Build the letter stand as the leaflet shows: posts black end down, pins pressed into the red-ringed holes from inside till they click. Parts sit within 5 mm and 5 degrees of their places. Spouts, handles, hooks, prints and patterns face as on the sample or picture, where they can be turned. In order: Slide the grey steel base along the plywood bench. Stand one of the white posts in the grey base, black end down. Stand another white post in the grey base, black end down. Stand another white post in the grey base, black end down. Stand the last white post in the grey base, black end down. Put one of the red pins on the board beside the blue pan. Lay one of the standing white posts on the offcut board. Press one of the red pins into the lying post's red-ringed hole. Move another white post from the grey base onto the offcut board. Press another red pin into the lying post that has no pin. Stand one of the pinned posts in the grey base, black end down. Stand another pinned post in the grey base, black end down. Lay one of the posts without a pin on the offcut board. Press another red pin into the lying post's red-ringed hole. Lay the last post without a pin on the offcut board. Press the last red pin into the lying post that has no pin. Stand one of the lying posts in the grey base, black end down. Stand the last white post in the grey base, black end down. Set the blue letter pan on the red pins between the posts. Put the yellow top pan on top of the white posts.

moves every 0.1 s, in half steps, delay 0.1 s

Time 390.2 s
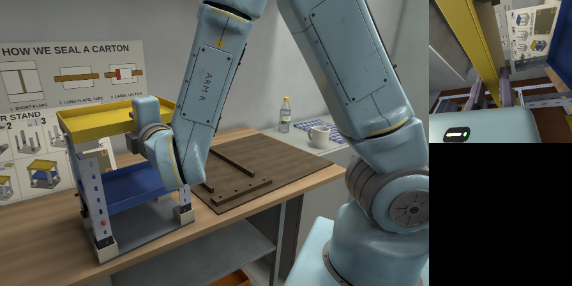C523 R458546384440499580501600502023e524473347

hold
R500506500
R500514500
R498520500498500500500
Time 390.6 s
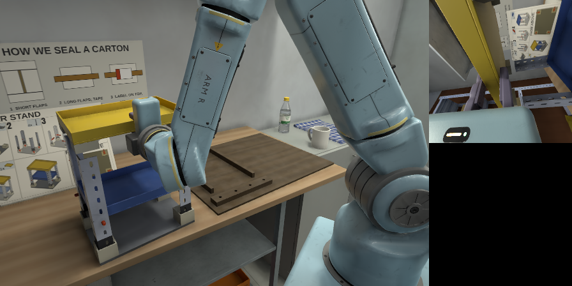C523 R458548384440499580500600502023e522474347

R498520500
R500516500
R500512498
R500508498
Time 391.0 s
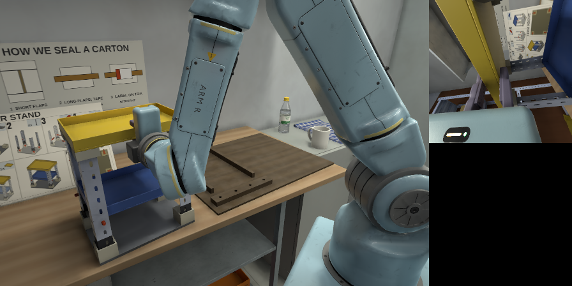C523 R458551384440500580500600501023e519476347

R500506500
hold
hold
hold
R500504500500500498500
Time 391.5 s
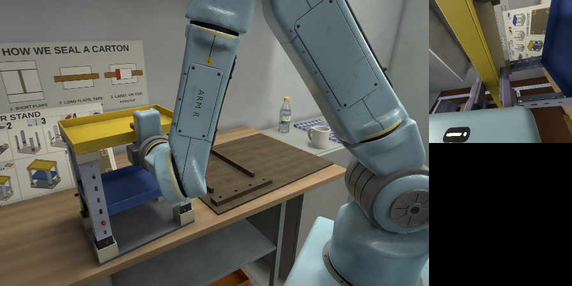C523 R458552384440499580500600501023e518477347

R500508500
R500514500498500498500
R500518500
R500516500498500498500
